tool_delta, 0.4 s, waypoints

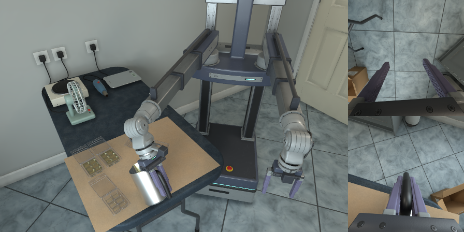R -36 707 520, 37 85 -37, -70 0 -72, 16. L 354 743 534, 0 100 0, 98 0 -21, 80. Camera 835, -1 60 80, 100 1 0

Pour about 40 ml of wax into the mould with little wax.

R528583478494526508484 L500500499500500500500
